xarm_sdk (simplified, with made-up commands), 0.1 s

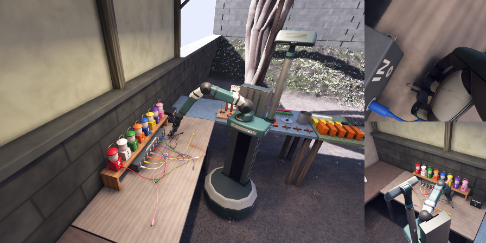R 382 -540 788, 69 -7 -72, -70 -31 -64, 1, tips 19 35 106, 20 56 107, 6 45 63. Base. Camera 1326 435 1752, -65 -56 -51, -66 75 2
arm.set_servo_cartesian([381.9, -540.4, 787.8, -138.1, -15.6, -79.3])
arm.set_gripper_position(10)
arm.move_thumb(19.0, 34.6, 105.9)
arm.move_index(19.7, 56.5, 107.2)
arm.move_middle(6.4, 44.9, 62.8)
base.move(0.0, 0.0, 0.0)

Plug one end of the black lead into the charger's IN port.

arm.set_servo_cartesian([383.7, -545.2, 781.9, -138.1, -15.7, -79.3])
arm.set_gripper_position(0)
arm.move_thumb(20.1, 42.1, 102.4)
arm.move_index(19.7, 50.5, 104.7)
arm.move_middle(6.5, 44.2, 63.4)
base.move(-0.1, 0.0, 0.0)
